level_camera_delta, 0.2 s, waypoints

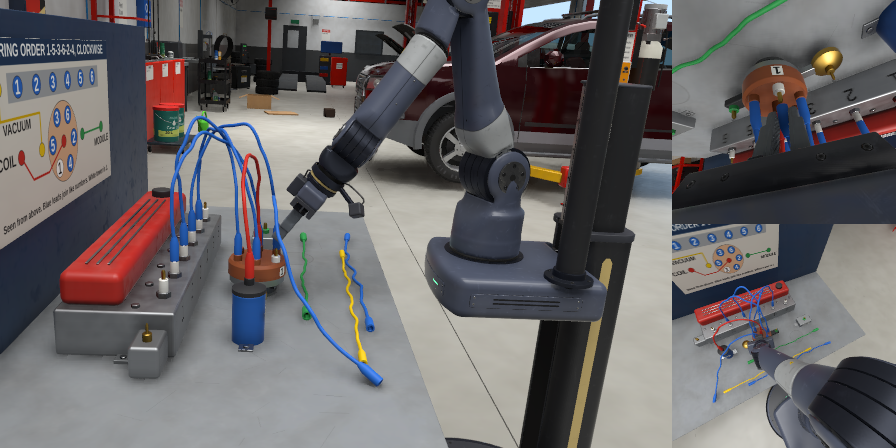R -85 344 1135, -58 81 7, -12 0 -99, 14. Base. Camera 1293, 2 27 96, 100 -6 0

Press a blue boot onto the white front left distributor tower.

R500512500500500501486 B500500500
